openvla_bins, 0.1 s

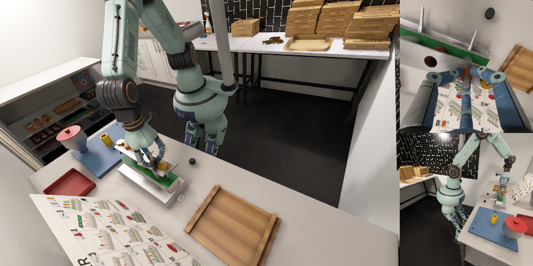R -158 89 610, 17 74 65, 69 39 -61, 15, tips 0 -15 147, 14 8 146, -14 8 147. Base. Camera 1397, -17 -74 -65

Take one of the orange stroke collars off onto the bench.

127 124 125 128 128 128 1 128 128 128 128 128 128 128 128 128 128 128 128
